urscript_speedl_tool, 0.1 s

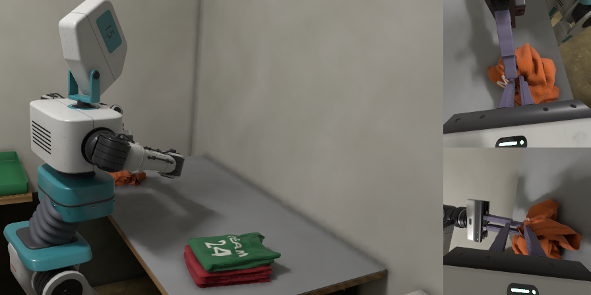R -387 644 1967, -43 40 81, 21 92 -34, 40. L -405 671 1984, 25 86 -44, -87 0 -49, 13. Base. Camera 725, 2 27 96, 100 -8 0

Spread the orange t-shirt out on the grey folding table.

speedl(in_tool([0.000, 0.012, 0.001, 0.00, 0.00, 0.00]), a=5) # right
rq_move(188) # right
speedl(in_tool([0.000, 0.000, 0.000, 0.00, 0.00, 0.00]), a=5) # left
rq_move(229) # left
set_base([0.000, 0.000, 0.00])
